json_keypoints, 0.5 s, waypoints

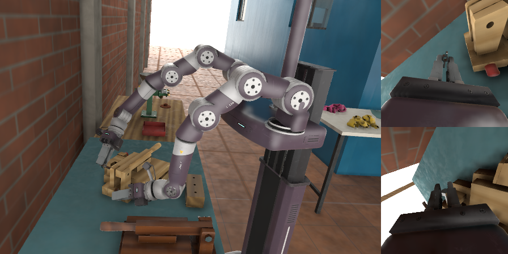R 627 -151 112, 42 57 -70, -46 -53 -71, 17. L 582 22 65, 79 -47 -39, -61 -54 -58, 15. Base. Camera 676 906 683, -34 -87 -35, -94 32 10
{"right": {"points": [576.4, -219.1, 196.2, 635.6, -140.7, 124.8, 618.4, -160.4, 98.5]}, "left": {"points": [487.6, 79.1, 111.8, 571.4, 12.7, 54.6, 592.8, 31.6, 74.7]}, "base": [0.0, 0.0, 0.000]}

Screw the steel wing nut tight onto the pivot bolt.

{"right": {"points": [570.2, -212.1, 196.7, 625.5, -138.8, 118.8, 615.9, -149.5, 104.5]}, "left": {"points": [487.9, 79.7, 110.7, 576.4, 17.3, 57.9, 588.6, 28.1, 69.4]}, "base": [-0.2, 0.0, 0.001]}
